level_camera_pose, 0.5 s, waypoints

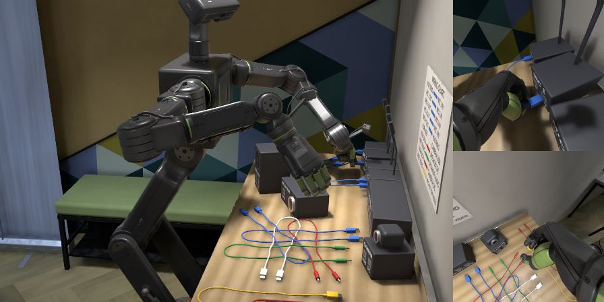R 219 504 1150, 38 84 39, 42 22 -88, 19, tips 15 30 125, 21 64 125, 4 64 125, -12 65 122, -27 67 109. L 499 766 1882, 42 91 0, -7 3 -100, 0, tips 10 -52 100, 21 -40 100, 6 -43 66, -10 -42 59, -22 -41 53. Base. Camera 794, 0 35 94, 100 0 0
R555626537538584539542522412019t500500500i500500500m500500500r500500500l500500500 L625692721542591500493503400000t500500500i500500500m500500500r500500500l500500500 B500500500

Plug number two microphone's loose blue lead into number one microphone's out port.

R555626537538584539542521412020r500501500 L624691719541591495487500401014t511528507i496478507m500500508r500501507l501501506
